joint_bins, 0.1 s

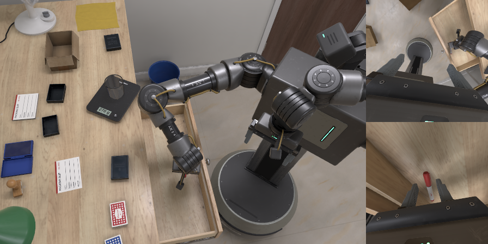R joints 89 39 -118 116 -74 -2 136, 384 -311 54, -21 -12 -97, 49 -87 0, 46. L joints 159 -10 -117 87 -42 69 -158, 380 -69 524, 0 0 -100, 0 -100 0, 110. Torso joints 695. Camera 861 -81 1276, -47 -26 -84, -56 83 5

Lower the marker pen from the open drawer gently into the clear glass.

124 127 126 125 131 125 126 106 128 128 128 128 128 128 128 255 128
